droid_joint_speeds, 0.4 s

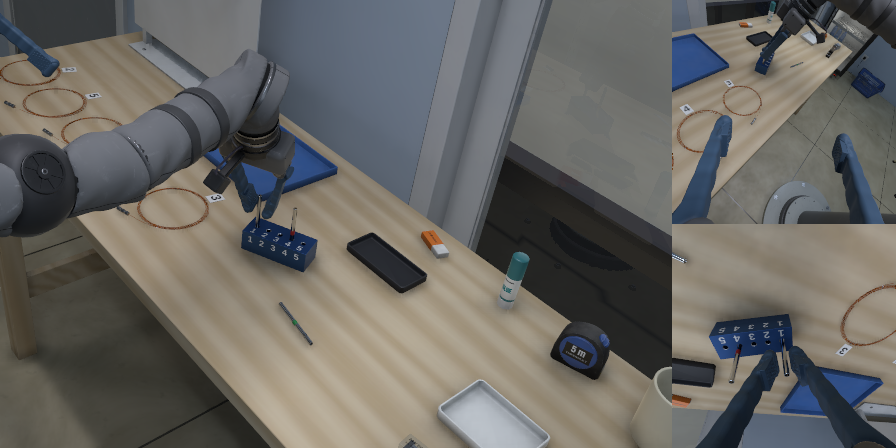R joints 71 -14 -50 28 76 -88 12, 712 113 81, 20 27 -94, -74 67 4, 14. L joints 6 122 -40 136 28 19 -121, 400 311 220, 54 -62 -57, -63 -75 21, 124. Camera 367 -788 770, 38 71 -59, 92 -38 13

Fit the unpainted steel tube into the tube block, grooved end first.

[-0.01, 0.08, 0.02, 0.23, 0.05, -0.18, 0.17, 0.84, 0.00, 0.00, 0.00, 0.00, 0.00, 0.00, 0.00, 0.00]
